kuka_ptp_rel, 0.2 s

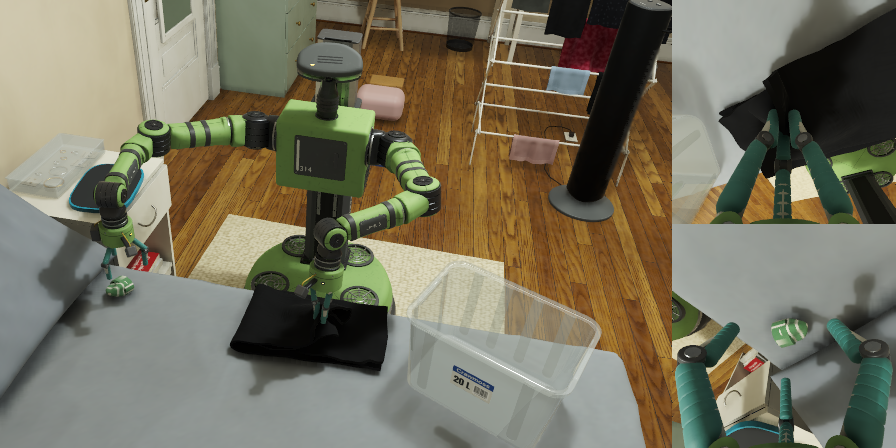R joints 100 60 -104 68 -83 86 -72, 525 -451 124, 0 0 -100, 98 -18 0, 102. L joints 98 24 -100 78 90 -78 -126, 589 109 131, 19 0 -98, 0 -100 0, 13. Torso joints 375. Camera 1692 281 1222, -80 -11 -58, -18 98 6

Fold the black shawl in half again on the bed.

R: PTP_REL {A1 -0.08, A2 -0.01, A3 -0.02, A4 -0.04, A5 0.01, A6 -0.08, A7 -0.03}
L: PTP_REL {A1 -2.05, A2 0.50, A3 -1.97, A4 -3.62, A5 -0.29, A6 -0.86, A7 -3.95}
L: GRIP(8.0)
